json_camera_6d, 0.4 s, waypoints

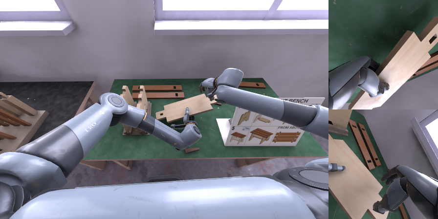R 254 -90 654, 26 49 83, -43 -71 55, 64, tips 17 6 124, 27 87 125, 6 86 125, -16 86 121. L 146 10 689, 9 -84 54, -21 -54 -81, 12, tips 17 -32 123, 25 -61 124, 6 -61 124, -14 -60 121. Base. Camera 1443, 0 -59 -81
{"right": {"position": [0.254, -0.090, 0.654], "rotation": [-0.867, 0.498, -0.028, -0.428, -0.714, 0.555], "gripper": 0.064, "thumb": [0.017, 0.006, 0.124], "index": [0.027, 0.087, 0.125], "middle": [0.006, 0.086, 0.125], "ring": [-0.016, 0.086, 0.121]}, "left": {"position": [0.146, 0.010, 0.689], "rotation": [-0.974, 0.034, 0.224, -0.206, -0.542, -0.814], "gripper": 0.012, "thumb": [0.017, -0.032, 0.123], "index": [0.025, -0.061, 0.124], "middle": [0.006, -0.061, 0.124], "ring": [-0.014, -0.060, 0.121]}, "base": [0.000, 0.000, 0.000]}

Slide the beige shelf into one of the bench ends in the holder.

{"right": {"position": [0.186, -0.103, 0.638], "rotation": [-0.724, 0.651, -0.226, -0.665, -0.573, 0.479], "gripper": 0.056, "thumb": [0.017, 0.010, 0.124], "index": [0.027, 0.084, 0.125], "middle": [0.006, 0.086, 0.125], "ring": [-0.016, 0.085, 0.121]}, "left": {"position": [0.112, 0.008, 0.671], "rotation": [-0.979, -0.176, 0.107, 0.013, -0.569, -0.822], "gripper": 0.000, "thumb": [0.020, -0.058, 0.112], "index": [0.024, -0.045, 0.118], "middle": [0.006, -0.051, 0.120], "ring": [-0.014, -0.058, 0.120]}, "base": [0.000, 0.000, 0.000]}
